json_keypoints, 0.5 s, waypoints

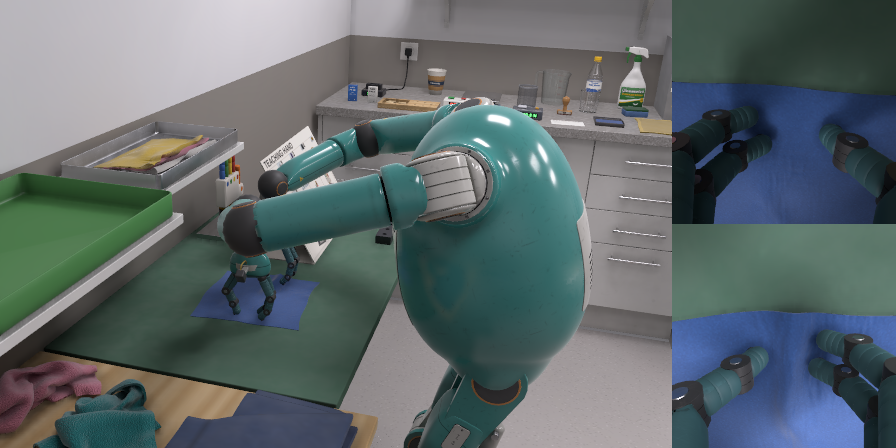R 481 -130 18, 0 -1 -100, -100 -9 1, 32, tips 0 -20 146, 12 31 147, -12 26 147. L 458 54 18, -2 -1 -100, 99 10 -2, 39, tips 0 35 146, 12 -26 147, -12 -16 147. Base. Camera -131 1350 776, 27 -89 -36, -95 -31 3
{"right": {"points": [481.4, -129.1, 138.0, 506.5, -128.0, 17.9, 455.0, -132.8, 18.2], "thumb": [0.0, -20.3, 146.2], "index": [11.5, 31.3, 147.0], "middle": [-11.5, 25.7, 147.4]}, "left": {"points": [460.3, 54.8, 137.7, 487.6, 57.0, 17.2, 429.0, 51.1, 18.2], "thumb": [0.0, 34.7, 145.6], "index": [11.5, -26.5, 146.8], "middle": [-11.5, -16.2, 147.4]}, "base": [0.0, 0.0, 0.000]}

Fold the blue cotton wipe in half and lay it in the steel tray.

{"right": {"points": [480.8, -130.0, 133.4, 490.8, -129.8, 13.4, 470.9, -131.7, 13.4], "thumb": [0.0, 10.6, 130.3], "index": [11.5, 4.8, 138.6], "middle": [-11.5, -1.9, 137.0]}, "left": {"points": [462.1, 54.1, 132.0, 469.2, 55.0, 11.8, 449.3, 53.0, 12.3], "thumb": [0.0, -0.9, 134.0], "index": [11.5, 1.7, 138.0], "middle": [-11.5, 11.5, 136.1]}, "base": [-0.1, -0.2, 0.001]}
